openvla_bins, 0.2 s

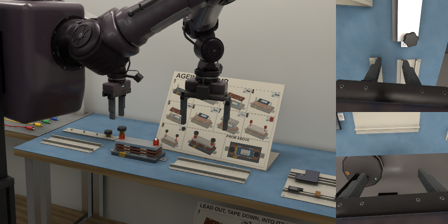R 102 30 1206, -4 96 27, 94 13 -32, 110. L -184 8 1545, -3 96 26, -48 22 -85, 44. Base. Camera 549, 4 -96 -27

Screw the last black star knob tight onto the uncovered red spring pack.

128 128 128 128 128 128 255 122 127 141 131 52 107 102 128 128 128
